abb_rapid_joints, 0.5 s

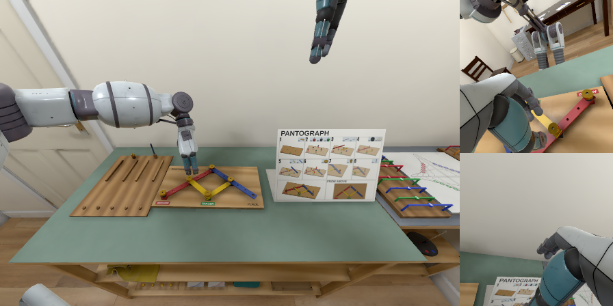R joints 137 29 -73 101 77 -105 74, 689 -14 527, 0 0 -100, 99 -11 0, 119, tips 21 -14 152, 30 130 154, 6 130 155. L joints 126 64 -111 98 129 -87 -107, 588 349 113, -1 0 -100, 71 70 -1, 31, tips 22 -32 153, 34 -84 154, 9 -84 154. Torso joints 452. Base. Camera 210 30 569, 72 27 -63, 35 -94 0
T_ROB_R: MoveAbsJ [137.4,29.2,-73.2,101.3,77.1,-105.0,73.7], vmax, fine, tool0;
T_ROB_R: g_MoveTo 119.0;
T_ROB_R: Set_thumb [21.3,-13.6,151.9];
T_ROB_R: Set_index [29.9,129.6,153.6];
T_ROB_R: Set_middle [5.8,130.3,154.5];
T_ROB_L: MoveAbsJ [125.8,63.6,-111.4,98.5,129.1,-86.9,-107.1], vmax, fine, tool0;
T_ROB_L: g_MoveTo 30.9;
T_ROB_L: Set_thumb [21.9,-32.5,153.0];
T_ROB_L: Set_index [34.0,-83.7,154.3];
T_ROB_L: Set_middle [9.1,-83.9,154.3];
Set_torso [451.9];
Set_base [0.0,0.0,0.0];

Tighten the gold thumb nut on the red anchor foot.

T_ROB_R: MoveAbsJ [137.4,29.2,-73.3,101.3,77.0,-105.0,73.7], vmax, fine, tool0;
T_ROB_R: Set_thumb [21.2,-13.5,151.9];
T_ROB_R: Set_index [30.0,129.5,153.6];
T_ROB_R: Set_middle [5.7,130.2,154.5];
T_ROB_L: MoveAbsJ [127.8,81.5,-112.1,111.4,124.9,-65.5,-73.5], vmax, fine, tool0;
T_ROB_L: g_MoveTo 31.5;
T_ROB_L: Set_thumb [22.4,-32.5,153.1];
T_ROB_L: Set_index [33.9,-84.0,154.2];
T_ROB_L: Set_middle [9.1,-83.6,154.2];
Set_torso [452.8];
